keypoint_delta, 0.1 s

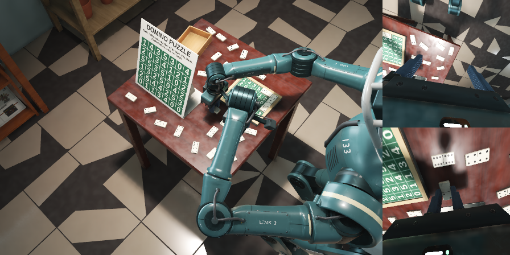R 43 1122 745, 0 100 1, -64 0 -77, 23. L 99 920 492, 0 100 0, -56 0 -83, 110. Base. Camera 1879, -4 86 50, 100 4 0

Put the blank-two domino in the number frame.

R528483507500500485502500512 L500500500 B500500500
